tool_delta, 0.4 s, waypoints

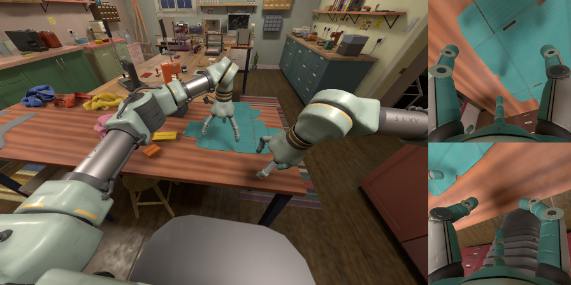R 172 370 294, -17 95 27, 35 32 -88, 78, tips 0 -50 147, 39 23 147, -39 23 147. L 32 388 492, -1 100 -1, 19 1 98, 142, tips 0 82 147, 71 -41 147, -71 -41 147. Base. Camera 466, 0 68 73, 100 0 0

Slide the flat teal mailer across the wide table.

R500506496516503407481t500507499i495498499m505498499 L496509532499499494500 B500500500
